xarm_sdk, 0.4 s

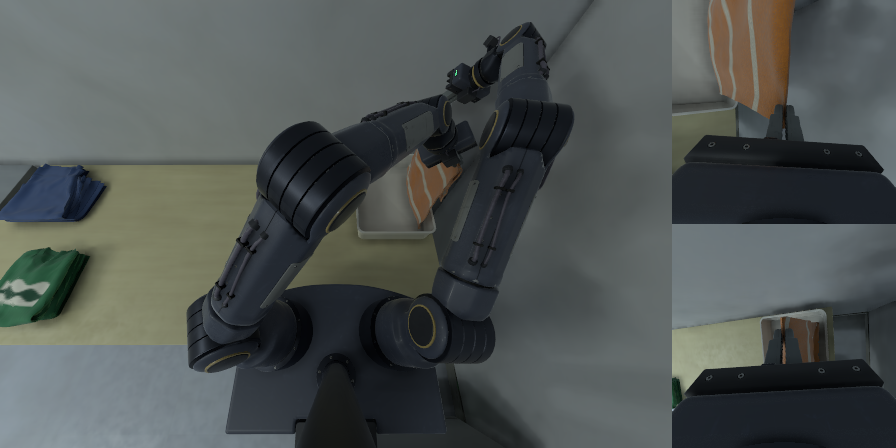R 702 -331 371, 43 34 -84, 0 -93 -38, 4. L 460 -319 370, 21 -65 -73, 0 -74 67, 4. Base. Head 0 62. Camera 38 -3 813, 47 0 -88, 0 -100 0
right.set_servo_cartesian([702.2, -331.2, 371.4, -155.7, -23.3, -10.2])
right.set_gripper_position(31)
left.set_servo_cartesian([460.0, -319.2, 369.7, 137.4, -9.0, 8.3])
left.set_gripper_position(32)
base.move(0.0, 0.0, 0.0)
head.move(-0.1, 61.9)

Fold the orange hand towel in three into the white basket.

right.set_servo_cartesian([701.6, -331.3, 369.3, -155.7, -23.2, -9.7])
left.set_servo_cartesian([460.2, -319.6, 368.0, 137.3, -9.0, 8.4])
left.set_gripper_position(29)
